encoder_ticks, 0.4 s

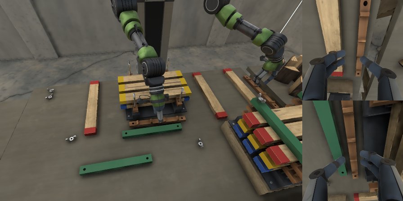R joints -13 12 64 -9 -36 -156, 576 -97 63, 0 11 -99, -100 5 1, 36, tips 0 -27 146, 12 26 147, -12 26 147. L joints 34 9 70 -35 -55 -109, 462 527 78, 10 -1 -99, 3 100 -1, 35, tips 0 27 145, 12 -26 147, -12 -26 147. Torso joints 825. Base. Camera 965 -223 629, -64 14 -75, 19 98 3
1895,2180,2777,1941,1637,274,36,0,-27,146,12,26,147,-12,26,147,2431,2153,2845,1646,1419,808,35,0,27,145,12,-26,147,-12,-26,147,825,0,0,2048

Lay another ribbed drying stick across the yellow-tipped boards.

1895,2179,2778,1941,1637,274,36,0,-28,146,12,26,147,-12,27,147,2457,2203,2747,1615,1452,869,35,0,27,146,12,-26,147,-12,-26,147,825,0,0,2048
